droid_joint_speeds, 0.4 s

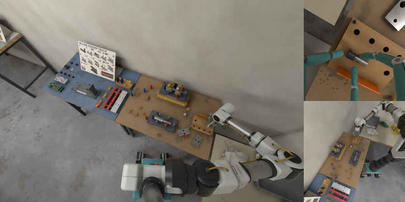R joints 65 83 -93 116 73 -66 -33, 409 -472 72, 0 0 -100, 34 94 0, 36, tips 0 -34 199, 17 10 199, -18 10 199. Torso joints 486. Base. Camera 38 -9 1171, 45 3 -89, 5 -100 -1

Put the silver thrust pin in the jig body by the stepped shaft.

[0.16, -0.05, -0.28, -0.06, -0.04, 0.12, 0.03, 0.79, 0.000, 0.000, 0.000, 0.000, 0.000, 0.000, 0.000, 0.000, 0.000, -0.002, 0.000, 0.000, 0.000]
